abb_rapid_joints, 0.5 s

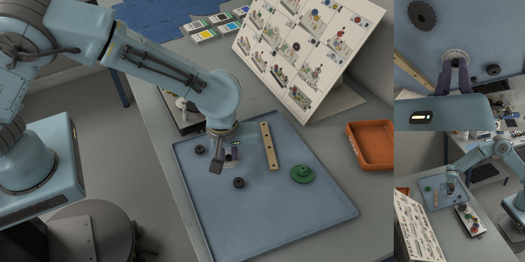R joints 40 41 18 92 -31 57 -101, 554 -261 21, 1 0 -100, -94 34 -1, 15. Torso joints 404. Base. Camera 396 -674 589, 16 67 -73, 92 -36 -12
MoveAbsJ [39.7,41.3,18.3,91.9,-30.6,56.8,-100.9], vmax, fine, tool0;
g_MoveTo 14.8;
Set_torso [404.3];
Set_base [0.0,0.0,0.0];

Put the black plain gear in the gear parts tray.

MoveAbsJ [40.0,40.2,18.5,92.5,-30.5,57.3,-101.2], vmax, fine, tool0;
g_MoveTo 29.8;
Set_base [-0.1,0.0,0.0];
